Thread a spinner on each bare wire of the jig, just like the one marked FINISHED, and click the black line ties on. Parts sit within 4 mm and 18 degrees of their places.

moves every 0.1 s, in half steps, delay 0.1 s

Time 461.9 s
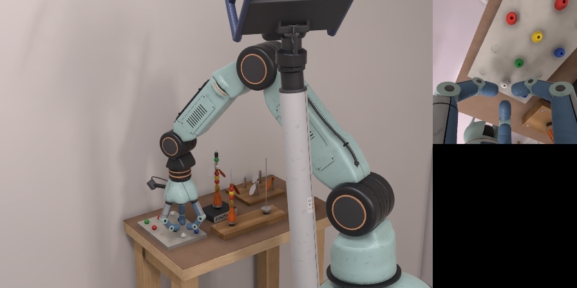C522 R470732668501600500582499558022t500481632i517509633m483510632e522608635

hold
hold
R502516500
R502530498
R502530498
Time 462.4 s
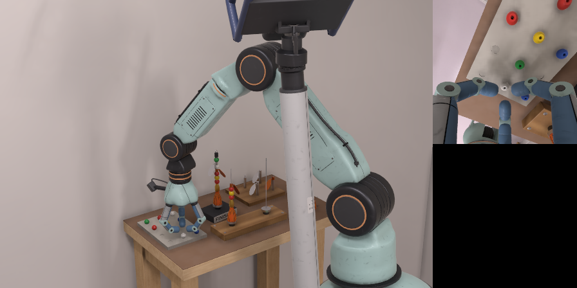C522 R470734668501600500582499558022t500481632i517509633m483510632e521609635

R502522500
R500512500
hold
hold
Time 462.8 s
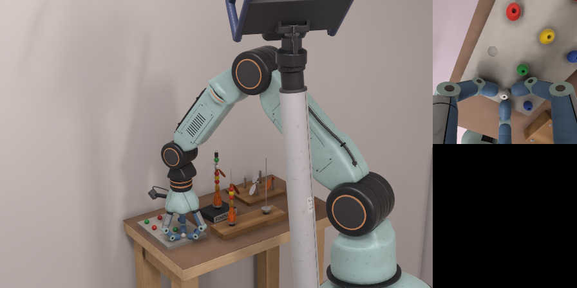C522 R470738668501600500582499558022t500481632i516509632m483510632e520611636

hold
Rt500505500i496498500m504497500
hold
Ri496498500
Rt500504500i496498500m504498500
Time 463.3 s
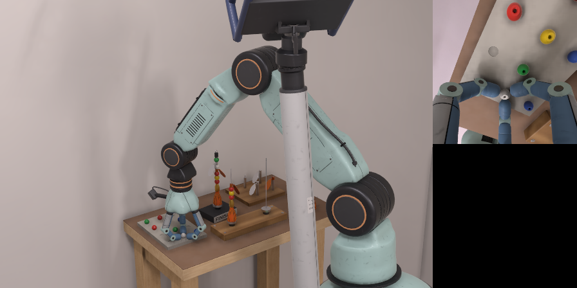C522 R470738668501600500582499558015t500485632i513508632m486508632e520611636

Ri496498500m504498500
Rt500499500i500500501m504498500
Rt500500499i498499499m501499499
Rt500503498i496497497m504498497
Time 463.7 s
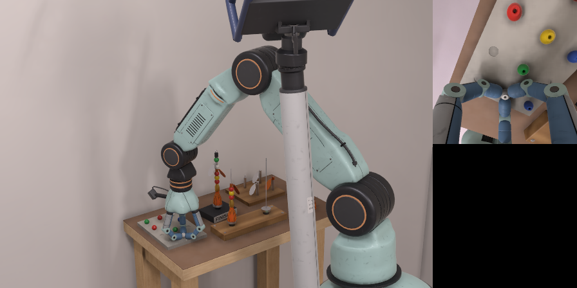C522 R470737668501600500582499558011t500486633i512507633m489506633e520611636

R500492500m503498497
R500474500i495497497m504498497
R504450503500496500500
R508432503500492500500
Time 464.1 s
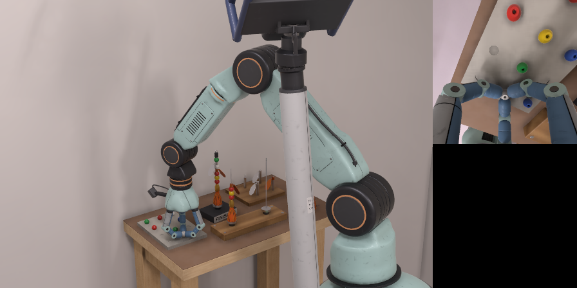C522 R470734668501600500581499558009t500487632i511506632m489506632e523608635

R513420504500490500500
R523412508500490500500
R532410512500490500500
R540414515500488500500
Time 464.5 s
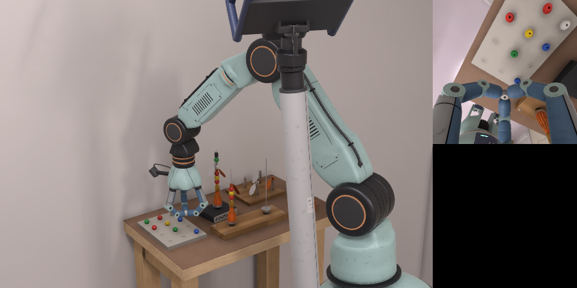C522 R474716669501600500577499564009t500487632i511506632m489506632e533599629

R550418517500488498500
R557424521500488498500
R563430524498488500500
R567438524498490500500
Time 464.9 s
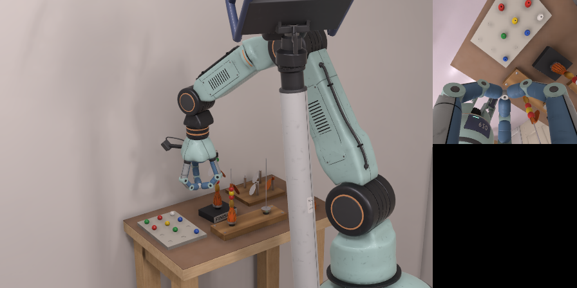C522 R485699674500600500571499571009t500487632i511506632m489506632e545592624

R569448525500490498500
R565460524500490498500
R551476519500492498500
R536494513
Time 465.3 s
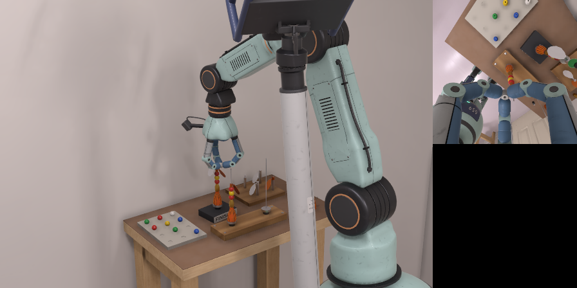C522 R499688679500600500565500576009t500487632i511506632m489506632e553588620

R521502506500498498500
R508502503
hold
hold
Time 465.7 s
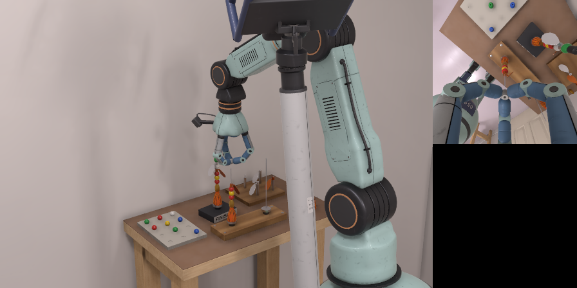C522 R503688680501600500564499577009t500487632i511506632m489506632e554588620

hold
R500504500
R500508500
R500510500
